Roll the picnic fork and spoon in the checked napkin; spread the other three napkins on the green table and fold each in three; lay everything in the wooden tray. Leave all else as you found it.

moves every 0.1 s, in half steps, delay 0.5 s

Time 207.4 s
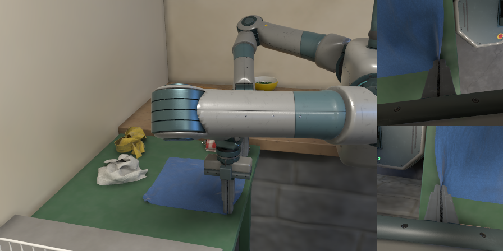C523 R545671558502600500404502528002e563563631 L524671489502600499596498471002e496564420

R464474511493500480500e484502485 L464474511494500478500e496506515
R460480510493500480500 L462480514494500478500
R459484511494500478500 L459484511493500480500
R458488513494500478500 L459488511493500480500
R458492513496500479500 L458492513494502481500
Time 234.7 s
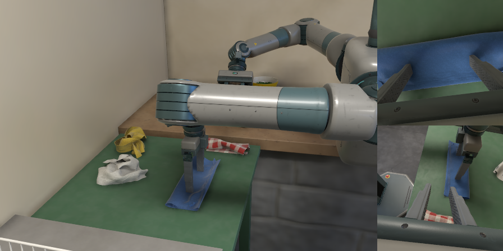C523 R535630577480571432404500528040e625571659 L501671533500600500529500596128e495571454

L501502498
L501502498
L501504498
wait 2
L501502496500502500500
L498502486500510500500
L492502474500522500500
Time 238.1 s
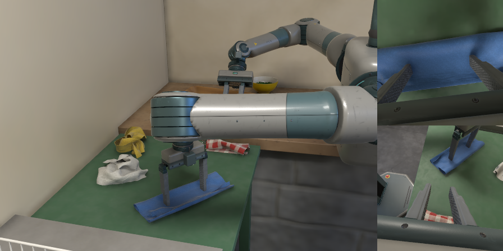C523 R535630577480571432404500528040e625571659 L492672510500600500585500553127e494571432

L482502451498536499500
L483502452500536500500
L482502454500536500500
L482502454500536500500
L482502454500534500500
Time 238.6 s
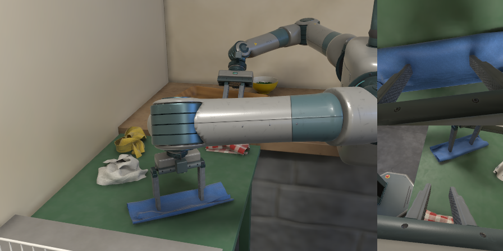C523 R535630577480571432404500528040e625571659 L488672501500600500596500529127e495571422

L482502454500534500500
L482502454500534500500
L482504454498534499500
L484502455497530500500
L486502459499520502500
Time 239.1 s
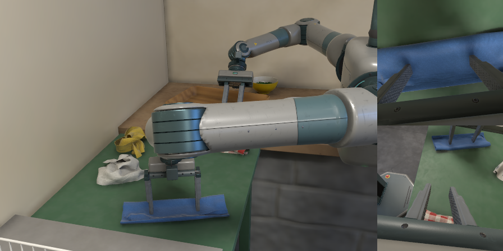C523 R535630577480571432404500528040e625571659 L484672492500600500600500503128e496571414

L491504463500512500500
L492504464
L494502465500504500500
L492502464
L494504471500504500500
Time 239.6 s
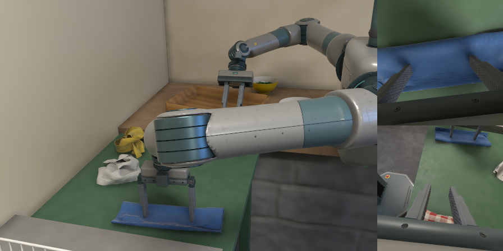C523 R535630577480571432404500528040e625571659 L480672483500600500597500477128e498571406

hold
hold
hold
hold
L501484496
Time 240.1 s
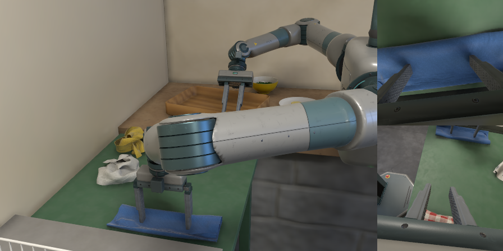C523 R535630577480571432404500528040e625571659 L478672477500600500596500473128e500572400

L501470496497500500500
L499456502
L498452509497502500500
L496454519497512500500
L493458530496524502500
R501498498 L487460540495534504500
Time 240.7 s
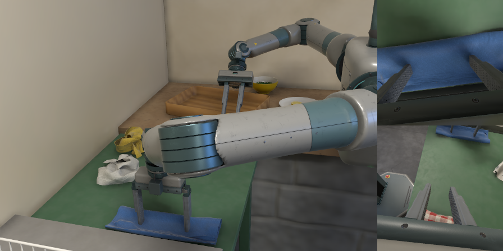C523 R535630577480571432404500528040e625571659 L478672475500600500596500472128e500572399

L484462548495540504500
L484464551495540504500
L485464554495540504500
L483464552496540505500e488480559
L483464552496540505500e490478560
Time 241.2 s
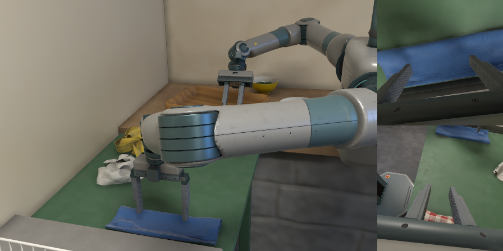C523 R535630577480571432404500528040e625571659 L476662478499600498593500464128e499566404

L483464552496540505500
L483464552495538504500
L483466552496538502500
L482468554495540504500
L478472559496540505500
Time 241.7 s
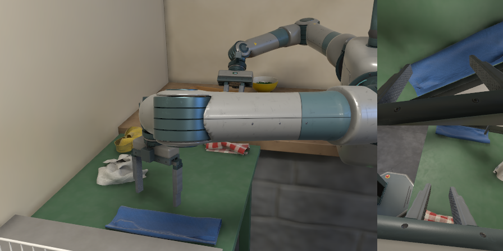C523 R535630577480571432404500528040e625571659 L473655490496600495579500438128e497562415

L477476563498542509500
L476480565498542509500
L477484568500542510500
L475486569500542507500
L477486570501542508500
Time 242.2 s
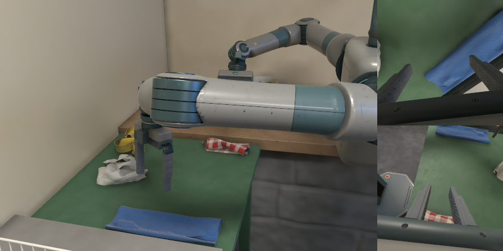C523 R535630577480571432404500528040e625571659 L469648500493600493560499420128e496559425

L474486571500542510500
L477486570500542510500
L477486570498542509500
L477486570498542509500
L476486572500542510500
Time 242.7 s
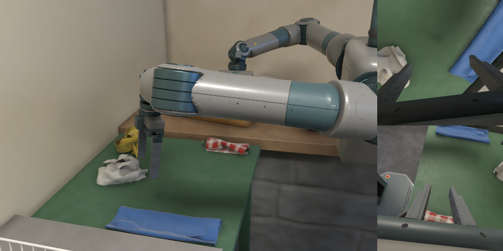C523 R535630577480571432404500528040e625571659 L463644516485599496530500405128e495558440

L476486572500542510500
L477486570500542510500
L479486567501540508500
L485488546501530506500
L492492524
